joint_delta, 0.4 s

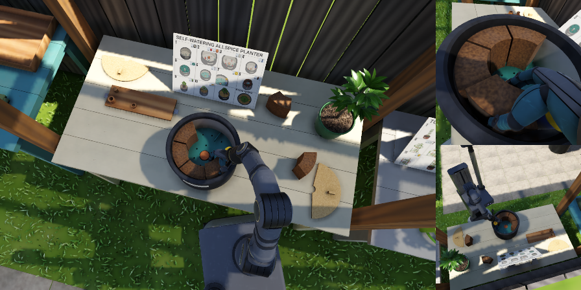R joints 19 23 17 120 42 36 -52, 413 86 174, -43 29 -85, 86 42 -29, 52, tips 13 7 104, 20 71 106, 6 73 105. Torso joints 577. Base. Camera 148 114 1395, 28 -4 -96, -14 -99 0

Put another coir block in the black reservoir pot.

R503512502500504489489485t502534492i499481497m499481496 B500500500
